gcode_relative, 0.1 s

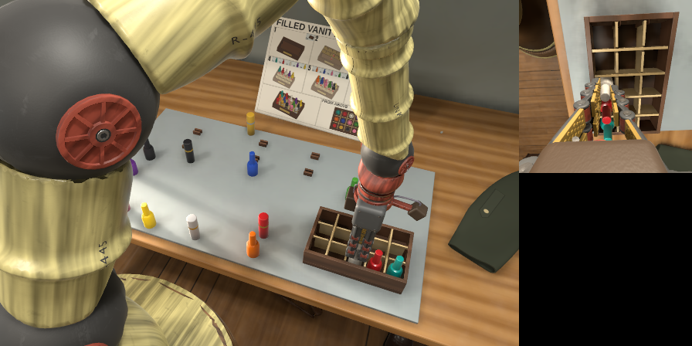R 495 -210 93, 0 0 -100, 99 10 0, 15. Base. Camera -22 -247 820, 61 32 -72, 45 -89 -1

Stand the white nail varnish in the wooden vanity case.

G91 G1 X0.4 Y-0.1 Z-0.3 A0.0 B0.0 C0.0 S27.4
